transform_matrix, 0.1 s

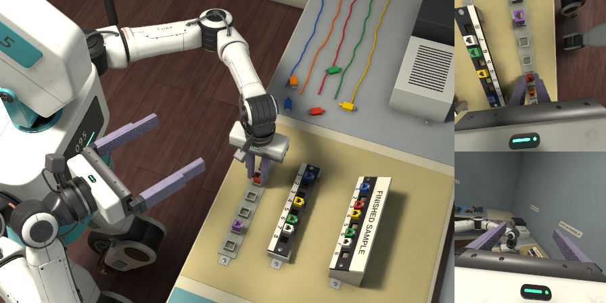R 391 -60 473, 57 82 -7, 82 -55 14, 128. L 479 182 42, -1 0 -100, -100 8 1, 22. Camera 674 -593 1329, -18 53 -83, 95 30 -2
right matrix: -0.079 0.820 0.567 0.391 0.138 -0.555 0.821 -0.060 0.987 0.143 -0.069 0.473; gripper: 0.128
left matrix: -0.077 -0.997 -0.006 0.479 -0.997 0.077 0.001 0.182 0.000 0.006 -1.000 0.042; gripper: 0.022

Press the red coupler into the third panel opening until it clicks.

right matrix: -0.079 0.820 0.567 0.391 0.138 -0.554 0.821 -0.060 0.987 0.143 -0.069 0.473
left matrix: -0.077 -0.997 -0.005 0.479 -0.997 0.077 0.001 0.182 0.000 0.005 -1.000 0.053; gripper: 0.000
